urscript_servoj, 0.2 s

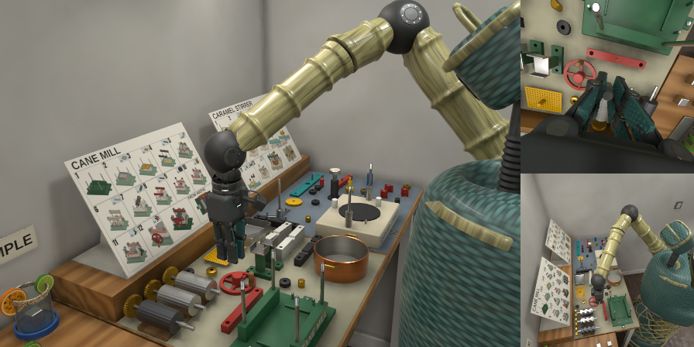R joints 142 -9 65 103 -37 -58 59, 471 307 141, 0 0 -100, -40 92 0, 13. Torso joints 509. Base. Camera -284 712 632, 79 -51 -34, -55 -83 -3
servoj([2.4845, -0.1500, 1.1394, 1.7901, -0.6380, -1.0172, 1.0292])
rq_move(225)
set_torso([0.509])
set_base([0.000, 0.000, 0.0000])

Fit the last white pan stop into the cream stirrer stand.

servoj([2.5304, -0.1028, 1.1625, 1.7751, -0.5927, -1.0871, 1.0595])
rq_move(235)
set_base([0.000, 0.000, 0.0003])
